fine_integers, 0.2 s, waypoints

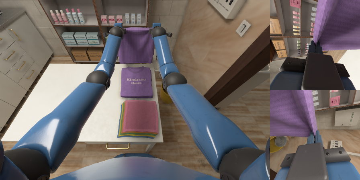R 935 -140 1196, 93 -1 -36, 36 0 93, 8. L 936 103 1197, 93 0 -36, -36 0 -93, 6. Base. Head 0 55. Camera 103 0 1621, 57 0 -82, 0 -100 0
93547,-14020,119646,14798,14719,10038,768,93645,10321,119651,-14745,14771,-10177,619,0,0,0,-24,9595

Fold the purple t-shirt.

93527,-14009,119662,14793,14686,10065,410,93611,10338,119695,-14725,14758,-10186,473,-430,629,-1,-29,9595
